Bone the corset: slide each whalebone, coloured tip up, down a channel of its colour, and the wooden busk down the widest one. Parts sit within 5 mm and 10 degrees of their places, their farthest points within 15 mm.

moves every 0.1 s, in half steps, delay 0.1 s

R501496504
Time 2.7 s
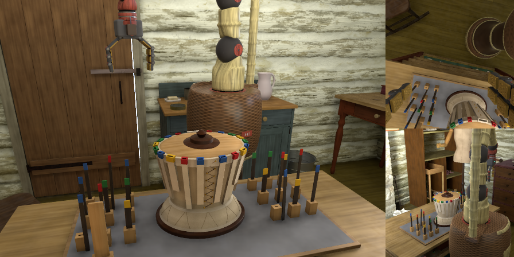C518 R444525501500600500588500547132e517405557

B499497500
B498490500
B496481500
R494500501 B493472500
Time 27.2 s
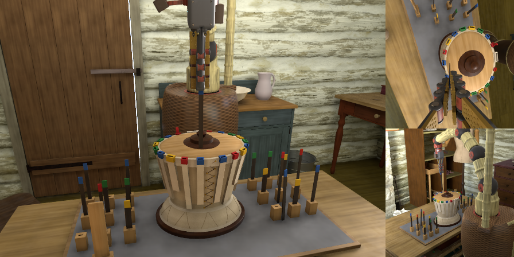C518 R506520402501599517495483598001e510428494

R503504494
R503502494500500502500
R503502494
R501504496
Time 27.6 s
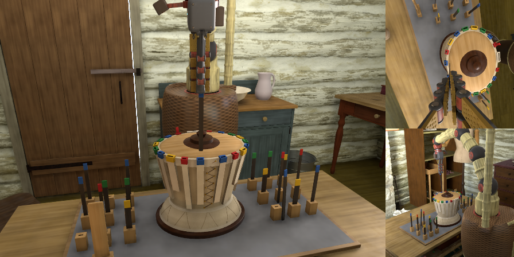C518 R506522400500599517496483598001e510430491

R501504494
R501502494500500500500
R501502494
R501506496
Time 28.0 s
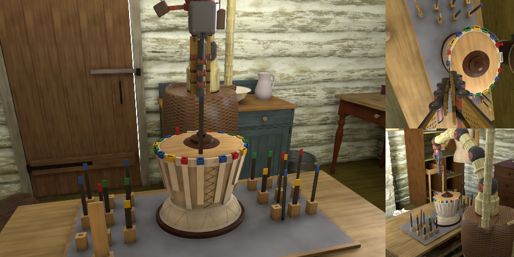C518 R506523399500599517496483598001e510432490

R502506498
R502506500
R502506502
R501508506
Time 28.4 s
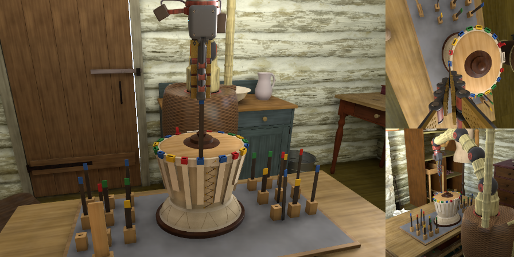C518 R506525397500598517496483598001e510433488

R501508506
R501506506
R501506506
hold
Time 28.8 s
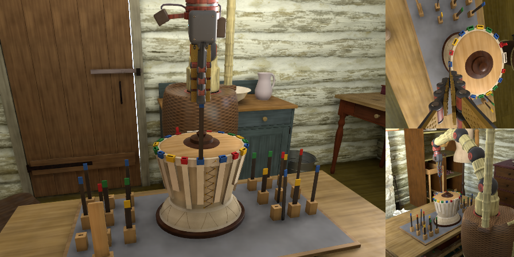C518 R506527397500599517496483598001e510433488

hold
hold
R501512506
R502530511
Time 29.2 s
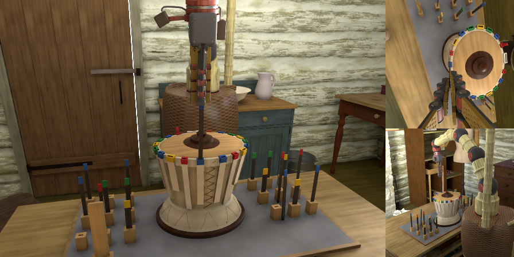C518 R506528398500599517496483598001e510434488

R502554514500500500500
R501570516
R501580518
R502584521
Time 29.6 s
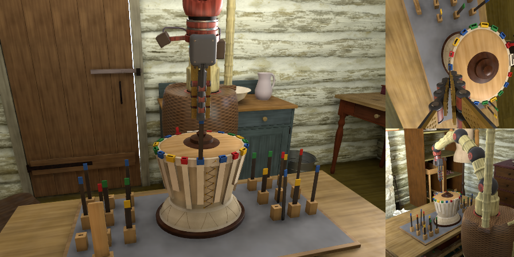C518 R506539399500598517496483598001e510435487

R500584520
R502584521
R503574519
R503558517
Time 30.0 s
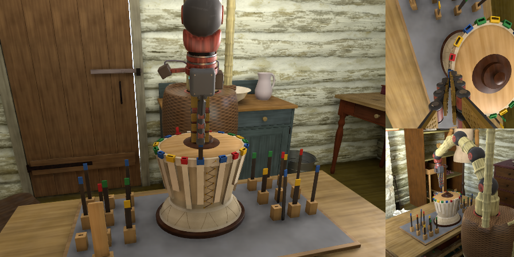C518 R506555402500599517496483598002e510439485

R504538513
R503522509
R503512507
R503508507
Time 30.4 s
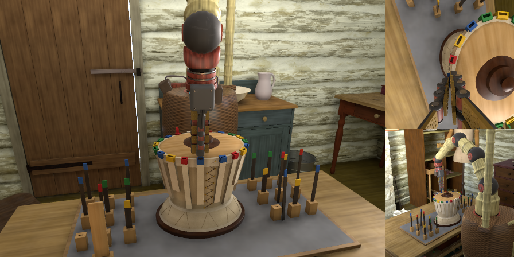C518 R506562403500599517496483598001e510442484

R503506507
R503506507
hold
hold
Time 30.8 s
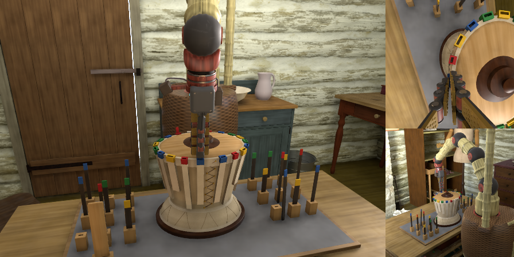C518 R506563404499599517496483598001e510442483

hold
R503502507
R503506507
R503510507
R501496504500500500500
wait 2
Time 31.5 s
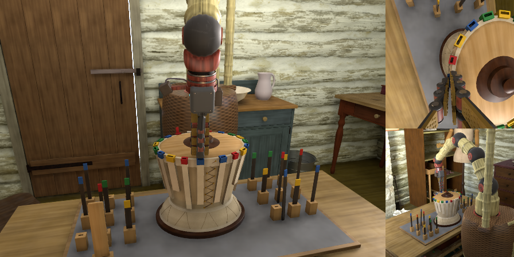C518 R506563404500599517496483598001e510442483

hold
hold
hold
R503496505500500500511
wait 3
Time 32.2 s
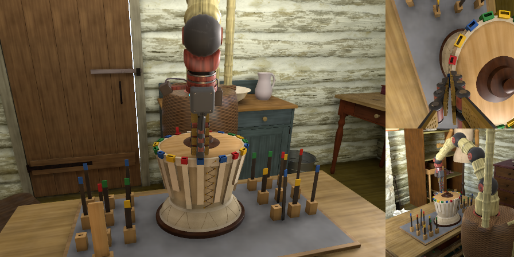C518 R506563404499599517496483598002e510442484

hold
R503496505
hold
hold
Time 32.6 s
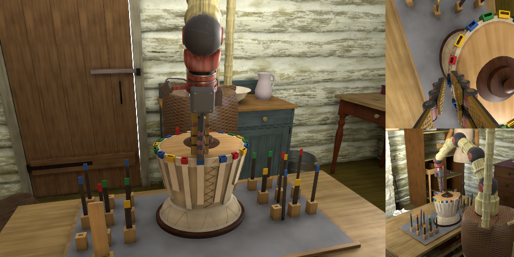C518 R506563404499599517495483598016e510442484

hold
hold
R503494505500500498505
R504484503
R502470498
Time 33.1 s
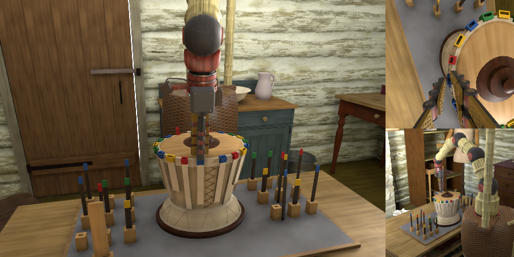C518 R506563404500599517495483598016e510442484

R503456496
R498450498
R484458497498498500500
R464476498
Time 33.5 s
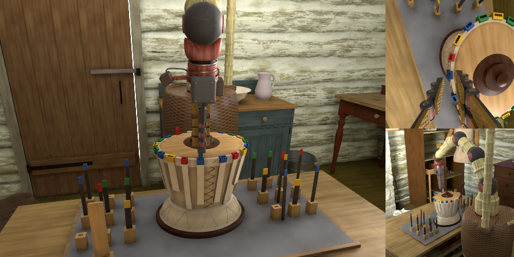C518 R506556403500599517495483598022e510440485

R435492501496496499500
R409498500492494499500
R392500501490492498500
R388504503492490501500
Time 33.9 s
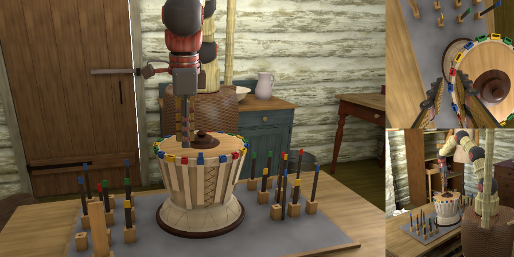C518 R491554402500599513492487599022e501438487

R396520502492490501500
R406546502490490500500
R420572502490490500500
R435588503490490500500
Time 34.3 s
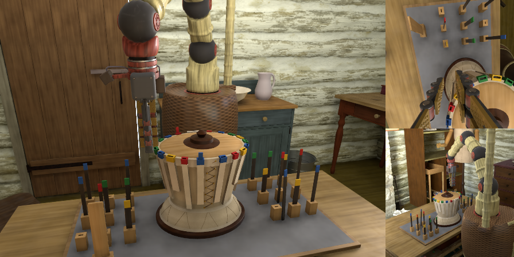C518 R472559402501600508485492599022e493440487

R447594503489492502500
R455592504491492503500
R469576505494494501500
R485552503
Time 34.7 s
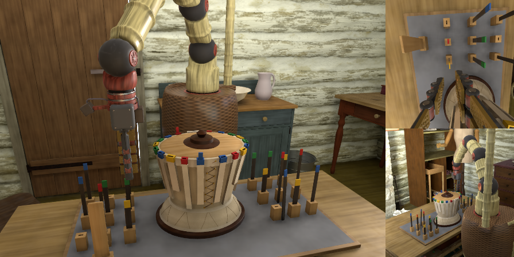C518 R458580402500600502478498598022e484451483

R497528504
R503508505498500502500
hold
R502496502
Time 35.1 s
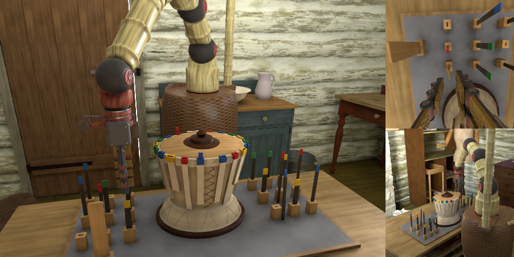C518 R457586402500600500478500597022e484453482

R500496502500500500491
R500502502
R502510502
R501524504
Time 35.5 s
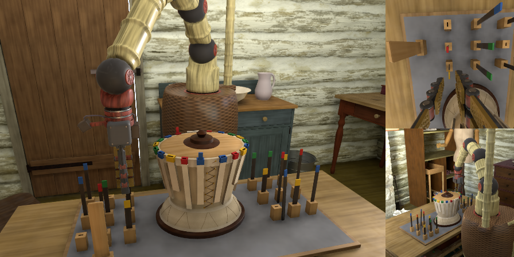C518 R457586402500600500478500597022e484454482

R502534502
R502536502
R502530500500500500486
R502520502
